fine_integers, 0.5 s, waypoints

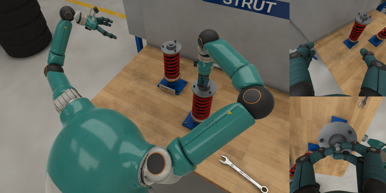R 507 -128 317, -1 -1 -100, -92 -38 1, 3, tips 0 -15 129, 12 15 131, -12 -4 123. L 525 443 383, 65 -45 -61, -58 -82 0, 118, tips 0 68 145, 12 -67 146, -12 -67 147. Base. Camera -118 -428 1076, 43 47 -77, 63 -76 -12
50677,-12813,31688,26004,-17427,-22,303,0,-1485,12883,1151,1472,13124,-1151,-415,12328,52474,44289,38285,24857,-7896,12206,11813,0,6786,14502,1152,-6737,14637,-1151,-6737,14653,0,0,0

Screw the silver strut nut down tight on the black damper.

50683,-12815,31588,23709,-20472,34,0,0,587,11468,1151,-958,11711,-1152,-1125,12091,52426,44270,38321,24856,-7898,12212,11791,0,6784,14507,1152,-6728,14645,-1151,-6729,14661,-5,-3,-2
